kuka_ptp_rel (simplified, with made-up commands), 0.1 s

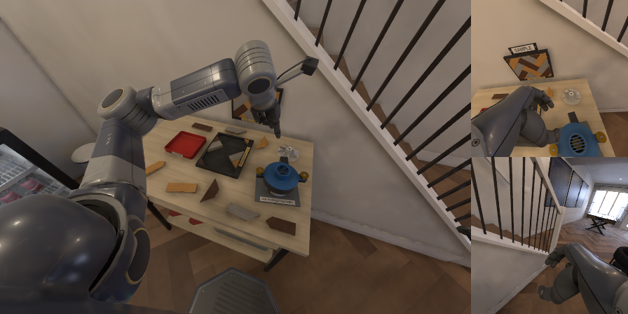R joints 94 84 -56 143 53 -105 104, 362 -377 254, 54 -2 -84, 36 -90 25, 44, tips 15 17 124, 24 75 125, 7 77 125, -10 40 67, -22 39 60. L joints 30 99 -68 96 71 -90 93, 525 46 259, 3 -38 -92, -93 -34 11, 44, tips 15 -17 124, 24 -74 125, 6 -77 125, -10 -40 66, -21 -38 60. Torso joints 497. Base. Head 20 47. Camera 107 26 558, 64 24 -73, 34 -94 0

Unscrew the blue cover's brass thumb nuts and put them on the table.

R: PTP_REL {A1 -2.15, A2 0.74, A3 -4.59, A4 -0.29, A5 -3.63, A6 1.93, A7 -1.21}
R: GRIP(40.4)
R: SET_thumb({thumb_x 0.0, thumb_y 2.2, thumb_z 0.0})
R: SET_middle({middle_x 0.0, middle_y -2.7, middle_z 0.0})
L: PTP_REL {A1 2.20, A2 -2.46, A3 -0.17, A4 1.89, A5 -0.38, A6 3.96, A7 -7.53}
L: GRIP(40.3)
L: SET_thumb({thumb_x 0.0, thumb_y -2.1, thumb_z 0.0})
L: SET_middle({middle_x 0.0, middle_y 2.8, middle_z 0.0})
SET_torso({t1 4.4})
